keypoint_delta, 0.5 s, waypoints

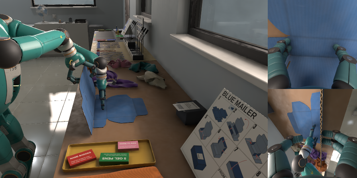R -231 361 1002, 34 91 24, -93 36 -6, 46, tips 0 -32 130, 12 31 131, -12 31 130. L -184 558 1164, 0 100 0, 14 0 -99, 117, tips 0 68 145, 12 -67 147, -12 -67 147. Base. Camera 576, 0 38 93, 100 0 0

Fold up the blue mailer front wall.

R449522494498500499507498500t500500500i500499499m500497499 L500510503497500512501502483t500496501i500507501m500504501 B500500500
